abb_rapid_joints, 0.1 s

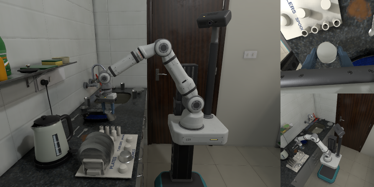R joints 83 26 95 -3 61 -67, 116 -535 998, -5 3 -100, -24 -97 -1, 47. Torso joints 468. Base. Camera 1129 -304 1419, -96 -3 -29, -3 100 -2
MoveAbsJ [82.8,26.0,95.2,-3.3,60.9,-67.0], vmax, fine, tool0;
g_MoveTo 47.0;
Set_torso [467.5];
Set_base [0.0,0.0,0.0];

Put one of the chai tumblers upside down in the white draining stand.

MoveAbsJ [84.0,25.3,94.9,13.9,57.4,-77.8], vmax, fine, tool0;
g_MoveTo 42.9;
Set_base [-0.1,0.0,0.0];
